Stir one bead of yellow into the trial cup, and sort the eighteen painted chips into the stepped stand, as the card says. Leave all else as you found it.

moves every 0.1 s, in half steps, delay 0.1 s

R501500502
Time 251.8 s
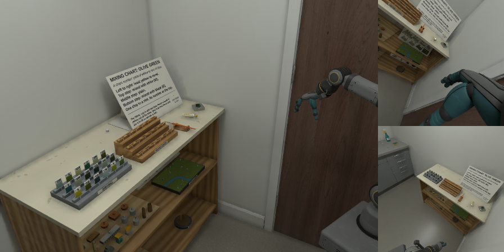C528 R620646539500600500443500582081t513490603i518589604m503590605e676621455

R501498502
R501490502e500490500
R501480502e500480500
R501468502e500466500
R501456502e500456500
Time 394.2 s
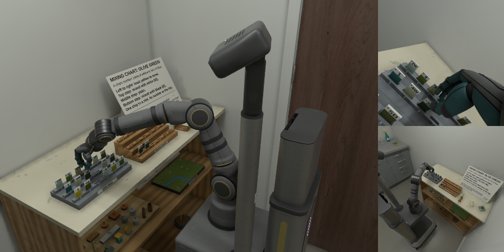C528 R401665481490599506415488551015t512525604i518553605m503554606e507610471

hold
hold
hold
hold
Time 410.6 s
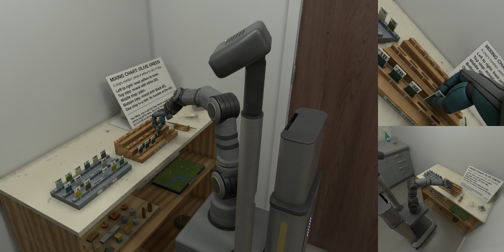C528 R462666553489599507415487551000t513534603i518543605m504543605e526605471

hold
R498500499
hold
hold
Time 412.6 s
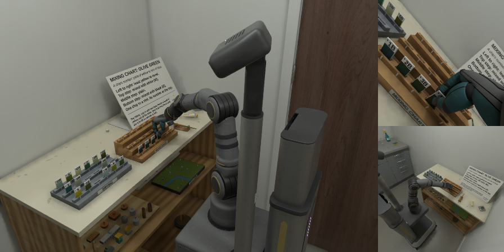C528 R462673553488599507413486547000t513534603i518543605m503543605e525606473

Rt501508497i499495498m501496498
Rt500499500i500501500m500501500
Rt500499500i500501500m501502500
Rt500499500i500502500m500502500
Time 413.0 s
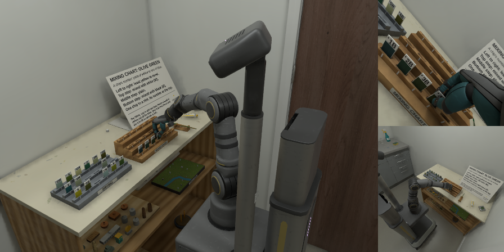C528 R462674553488599507413486547000t513532604i518544605m502544605e525606474

Rt500499500i500502500m500502500
Rt500495500i500506500m500507500
Rt500492500i500507500m501508500
Rt500494500m501507500
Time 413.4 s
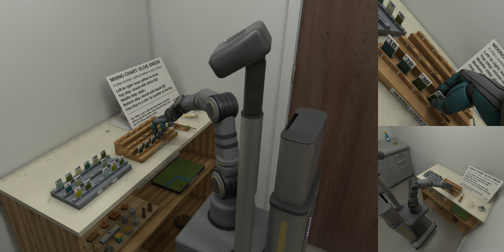C528 R462674553488599507413486547007t513529604i518548605m502548605e525606474

Rt500497500i500504500
hold
hold
hold
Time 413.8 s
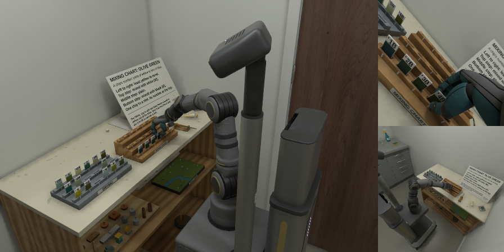C528 R462674553488599507413486547016t513525604i518553605m503553605e525606474

hold
R500480500
R498460501t500500501
R498432499
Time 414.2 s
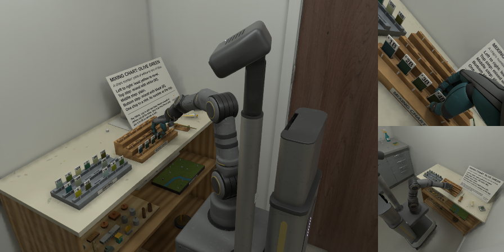C528 R462673553488599507413486547016t513525604i518554605m503554605e526606473

R493414492
R481406470
R464408444
R448434418
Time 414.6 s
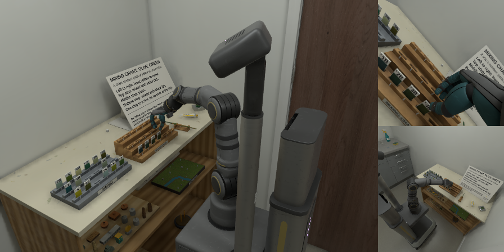C528 R460660550488599507413486547016t513525605i518554605m503554605e527605468

R436464400
R429490390498502501500
R425502385
R425506385498502499500
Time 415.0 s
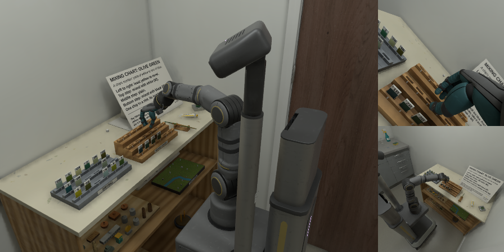C528 R450653535488599507413486548016t513525605i518554605m503554605e530604460

R425508385
R427510384
R427510384
R426508382500502500500
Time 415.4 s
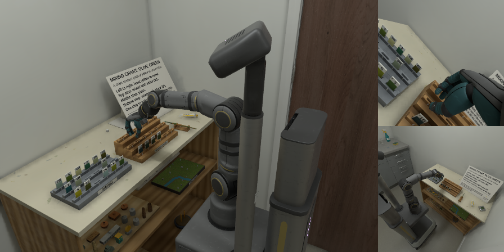C528 R438655516489599507414487549016t513525605i518554605m503554605e530604456

R425508385
R425508383498502501500
R425508385
R425508385498502501500
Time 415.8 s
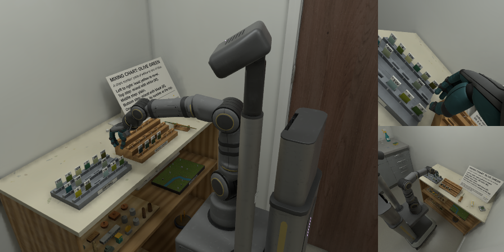C528 R426656497490599507414488550016t513525605i518554605m503554605e528604457

R425508385498502501500
R429510390
R436512400498502501500
R445516416
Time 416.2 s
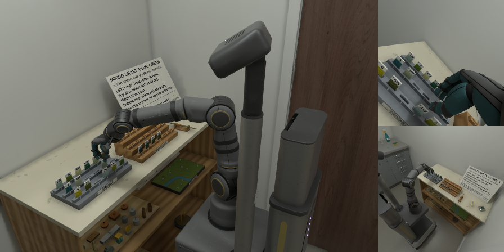C528 R414658478490599506414489550016t513525605i518554605m503554605e520605464

R456522430
R466532450e454516527
R477538465
R488530483
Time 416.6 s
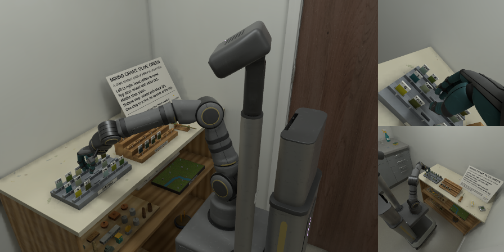C528 R407662467490599506415489551016t513525605i518554605m503554605e511608469

R496518493
R499506498
hold
hold
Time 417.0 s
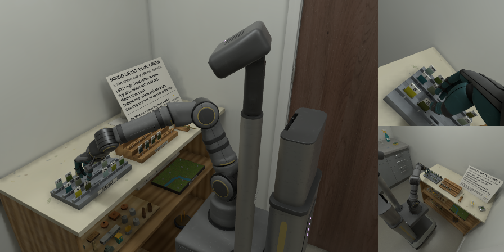C528 R406665465490599506415488551016t513525605i518554605m503554605e510608469

hold
hold
hold
R501498504
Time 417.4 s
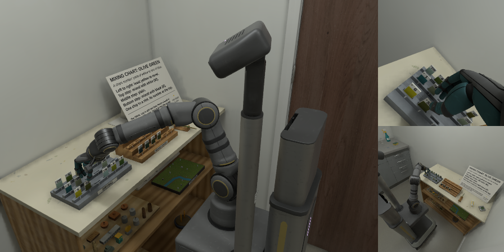C528 R406665465490599506415488551016t513525605i518554605m503554605e510608469

hold
hold
hold
R501518502
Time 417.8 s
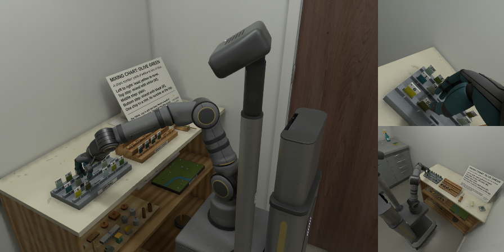C528 R406665466490599506415488551016t513525605i518554605m503554605e510608469

R499536502
R499550502
R498550501
R500536500
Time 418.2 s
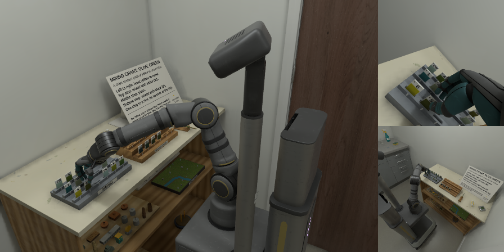C528 R406670466490599506415488551016t513525605i518554605m503554605e509609470

hold
hold
Rt500504500i500499500m500498500
Rt500506500i500496500m500495500
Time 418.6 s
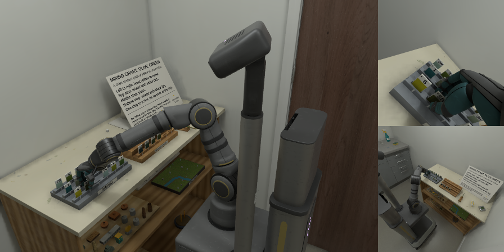C528 R406674465490599506415488551016t513525605i518554605m503554605e508609470

hold
Rt500506500i500496500m500495500
Rt500505500i500496500m500495500
Rt500505500i500496500m500495500
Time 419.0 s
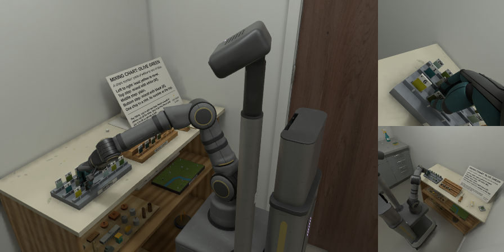C528 R406674465490599506415488551005t513531605i518549605m503548605e508609470

Rt500505500i500496500m500495500
Rt500501500i500496501m501500500
Ri500495500
Rt501510496i499496498m501496498
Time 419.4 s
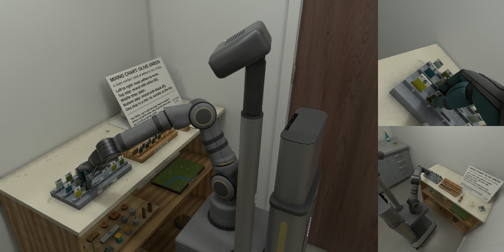C528 R406674465490599506415488551000t513533606i518546606m503546606e508609470

Rt502524489i498488493m500491496
Rt504535481i498482489m500487494
Rt505535479i499479487m501487493
hold
